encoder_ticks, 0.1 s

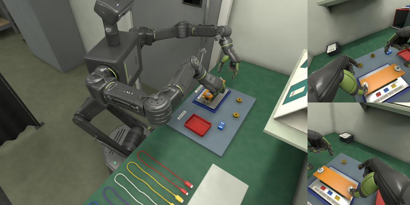R joints 98 21 -92 104 -126 74 -70, 526 42 145, 12 39 -91, 97 -22 3, 46, tips 15 5 125, 15 88 126, 6 44 74, -10 41 66, -21 39 60. L joints 78 49 -64 84 94 -66 15, 574 190 144, -15 -36 -92, -92 40 -1, 46, tips 15 -5 125, 15 -88 125, 7 -43 74, -10 -40 66, -21 -39 60. Torso joints 338. Base. Camera 490 -731 804, -25 65 -72, 95 32 -4
3158,2287,1006,3234,618,2895,1252,46,15,5,125,15,88,126,6,44,74,-10,41,66,-21,39,60,2940,2601,1324,2999,3118,1302,2220,46,15,-5,125,15,-88,125,7,-43,74,-10,-40,66,-21,-39,60,338,0,0,2048

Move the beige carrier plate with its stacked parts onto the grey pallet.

3126,2277,995,3290,559,2945,1392,45,15,5,125,15,89,126,6,44,74,-10,40,65,-21,39,60,2893,2645,1328,3039,3139,1344,2239,46,15,-5,124,15,-88,125,7,-44,73,-10,-40,66,-22,-39,59,339,0,0,2048
